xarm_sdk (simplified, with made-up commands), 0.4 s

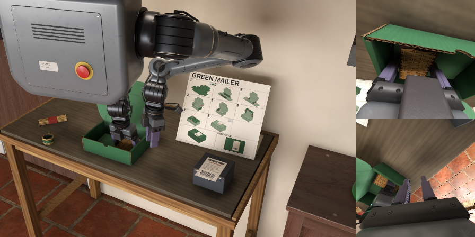R 229 -122 147, 2 9 -100, -78 -62 -7, 30. L 311 13 41, 21 -3 -98, 20 98 1, 81. Base. Camera -844 -468 927, 83 19 -52, 24 -97 2
right.set_servo_cartesian([228.7, -121.6, 146.8, -176.1, 3.3, -51.4])
right.set_gripper_position(275)
left.set_servo_cartesian([311.4, 13.0, 41.0, 179.4, 12.1, 168.6])
left.set_gripper_position(736)
base.move(0.0, 0.0, 0.0)

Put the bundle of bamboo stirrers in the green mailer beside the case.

left.set_servo_cartesian([311.2, 13.8, 79.1, 179.5, 12.1, 168.6])
